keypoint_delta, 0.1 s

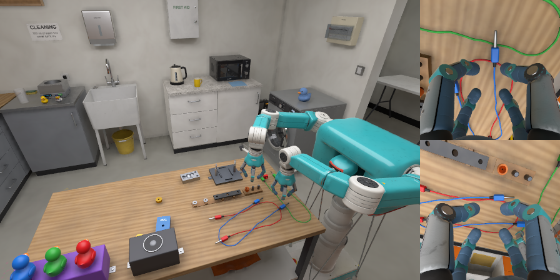R 192 664 800, -1 100 0, 98 1 -20, 40, tips 0 -27 123, 27 0 123, 0 27 123, -27 0 123. L 332 738 760, 1 100 -1, 98 -1 -22, 40, tips 0 27 123, 27 0 123, 0 -27 123, -27 0 123. Base. Camera 829, 0 51 86, 100 1 0

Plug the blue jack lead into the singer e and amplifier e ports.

R500500500t500500500i500500500m500500500r500500500 L503511499505501499497501501t500500500i500500500m500500500r500500500 B500500500
